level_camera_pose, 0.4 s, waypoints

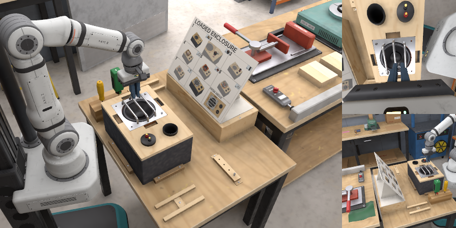R -120 871 994, 1 100 0, -84 0 -55, 8. Base. Camera 1143, 1 70 71, 100 -2 0
R470718498501600500416500445008 B500500500

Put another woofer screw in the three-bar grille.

R451725507500600500416500445000
